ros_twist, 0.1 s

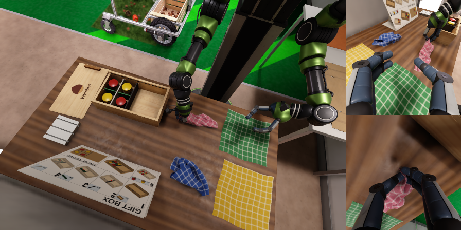R 434 -204 59, 1 -1 -100, -74 -67 -1, 0, tips 0 -5 146, 12 4 147, -12 7 147. L 405 107 201, 54 -70 -47, -81 -59 -5, 45, tips 0 32 145, 12 -30 146, -12 -30 146. Base. Camera 777 -179 813, -41 -8 -91, -34 94 7

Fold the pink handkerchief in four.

right_twist: {linear: {x: -0.002, y: 0.041, z: 0.124}, angular: {x: -0.13, y: -0.31, z: 0.30}}
right_gripper: {position: 0.000}
right_thumb: {thumb_x: 0.000, thumb_y: 0.000, thumb_z: 0.000}
right_index: {index_x: 0.000, index_y: 0.000, index_z: 0.000}
right_middle: {middle_x: 0.000, middle_y: 0.000, middle_z: 0.000}
left_twist: {linear: {x: 0.000, y: 0.000, z: 0.000}, angular: {x: 0.00, y: 0.00, z: 0.00}}
left_gripper: {position: 0.045}
left_thumb: {thumb_x: 0.000, thumb_y: 0.000, thumb_z: 0.000}
left_index: {index_x: 0.000, index_y: 0.000, index_z: 0.000}
left_middle: {middle_x: 0.000, middle_y: 0.000, middle_z: 0.000}
cmd_vel: {linear: {x: 0.000, y: 0.000}, angular: {z: 0.00}}
